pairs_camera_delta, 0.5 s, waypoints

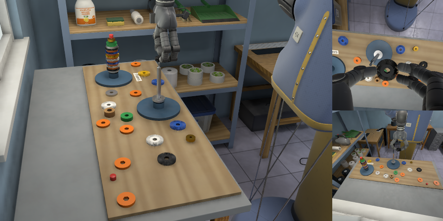R -8 -181 1132, -3 87 50, 31 48 -82, 46, tips 0 -37 161, 15 31 160, -15 32 161. Base. Camera 668, 2 -86 -51

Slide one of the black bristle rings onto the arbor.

position x=-14 y=-17 z=+47 rotation rx=+0.4 ry=+0.8 rz=+0.8 grip=-15 thumb thumb_x=+0 thumb_y=+11 thumb_z=-5 index index_x=+0 index_y=-8 index_z=-2 middle middle_x=+0 middle_y=-9 middle_z=-3 | base forward=+0 left=+0 turn_left=+0.0
